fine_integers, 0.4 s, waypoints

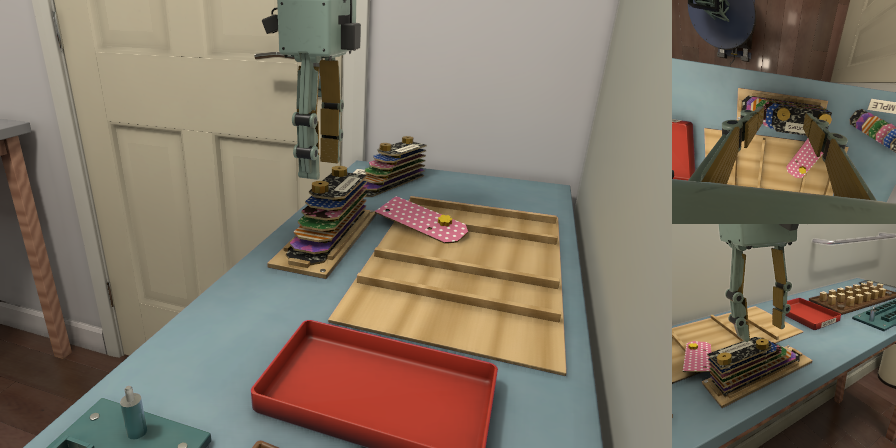R 497 539 1060, 0 0 -100, -1 100 0, 80. Camera 808 -215 1302, -32 86 -41, 94 35 1
49750,53881,105994,-129,31388,13,8019

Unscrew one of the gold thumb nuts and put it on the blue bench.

49759,53875,105557,5771,30855,18,8022
